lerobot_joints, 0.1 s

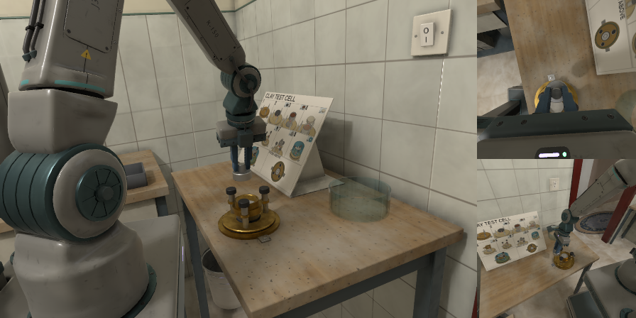R joints -58 17 -15 125 35 32 100, 331 340 133, -3 29 -96, 100 10 0, 21. Torso joints 547. Base. Camera 225 -374 372, 13 95 -30, 98 -17 -9
{"j1.pos": -58.0, "j2.pos": 17.3, "j3.pos": -14.9, "j4.pos": 125.3, "j5.pos": 34.7, "j6.pos": 31.8, "j7.pos": 99.6, "grip.pos": 19, "t1.pos": 547.2, "forward.pos": 0.0, "left.pos": 0.0, "turn_left.pos": 0.0}

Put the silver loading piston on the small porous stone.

{"j1.pos": -53.8, "j2.pos": 14.0, "j3.pos": -15.4, "j4.pos": 130.7, "j5.pos": 35.5, "j6.pos": 31.4, "j7.pos": 93.6, "grip.pos": 10, "t1.pos": 547.2, "forward.pos": 0.0, "left.pos": 0.0, "turn_left.pos": 0.0}
